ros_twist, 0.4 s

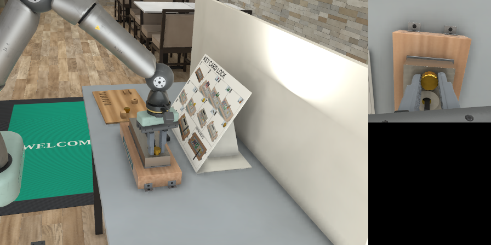R 529 -98 95, 0 2 -100, -99 -17 0, 23. Base. Camera 284 -1063 656, 29 86 -43, 95 -29 6

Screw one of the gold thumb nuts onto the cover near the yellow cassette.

twist: {linear: {x: -0.001, y: 0.000, z: 0.000}, angular: {x: -0.01, y: 0.01, z: -2.17}}
gripper: {position: 0.013}
cmd_vel: {linear: {x: 0.000, y: 0.000}, angular: {z: 0.000}}
